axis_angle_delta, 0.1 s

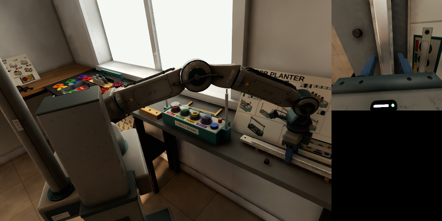R -166 -660 33, 0 -1 -100, 46 -89 1, 51. Base. Camera -617 -125 624, 85 -17 -50, -27 -95 -14

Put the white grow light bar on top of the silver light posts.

position: -0.1 0.1 -1.0; rotation: -0.83 0.36 -0.42 0.1
base: 0.0 0.0 0.0
